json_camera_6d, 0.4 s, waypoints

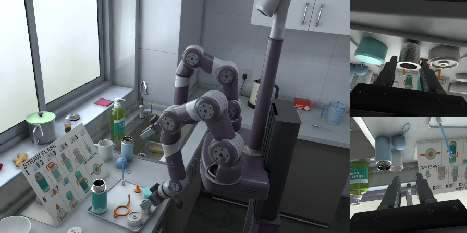R -152 89 1582, -77 51 39, -19 41 -89, 34. L -124 378 1389, -62 52 58, -47 35 -81, 48. Base. Camera 995, 6 -90 -42
{"right": {"position": [-0.152, 0.089, 1.582], "rotation": [0.615, 0.757, 0.219, -0.187, 0.410, -0.893], "gripper": 0.034}, "left": {"position": [-0.124, 0.378, 1.389], "rotation": [0.626, 0.779, -0.020, -0.466, 0.354, -0.811], "gripper": 0.048}, "base": [0.000, 0.000, 0.000]}

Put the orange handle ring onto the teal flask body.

{"right": {"position": [-0.152, 0.089, 1.582], "rotation": [0.616, 0.757, 0.219, -0.186, 0.410, -0.893], "gripper": 0.034}, "left": {"position": [-0.124, 0.382, 1.391], "rotation": [0.626, 0.780, -0.020, -0.466, 0.353, -0.811], "gripper": 0.038}, "base": [0.000, 0.000, 0.000]}
